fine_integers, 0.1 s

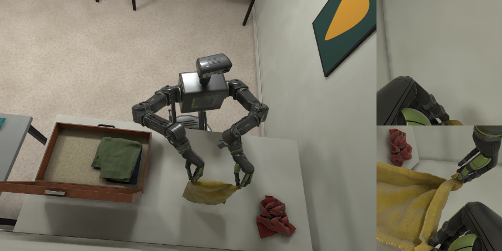R 612 -207 506, 73 -25 -64, 30 95 -4, 0, tips 15 40 124, 22 54 127, 5 46 121, -12 47 122, -27 49 110. L 678 -4 508, 72 -25 -65, -65 -57 -51, 0, tips 14 -39 125, 20 -54 126, 1 -50 126, -12 -47 122, -28 -49 109. Base. Camera 823 -369 1516, -41 17 -90, 19 98 10
61159,-20706,50613,3227,22480,-2025,0,1466,3978,12401,2209,5388,12671,458,4621,12112,-1247,4721,12182,-2740,4939,10961,67837,-425,50784,-23398,13672,-12348,0,1442,-3920,12489,2035,-5385,12640,146,-4983,12608,-1238,-4680,12180,-2765,-4914,10871,0,0,0

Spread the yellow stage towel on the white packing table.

63793,-21088,49887,3012,22341,-1950,0,1968,7280,10657,1854,2880,11512,425,4592,12125,-1240,4713,12192,-2731,4935,10961,70213,-623,49960,-23412,13412,-12386,0,1998,-7636,10583,1939,-3057,11538,544,-3784,11928,-1238,-4714,12182,-2753,-4963,10918,-1,-4,-2
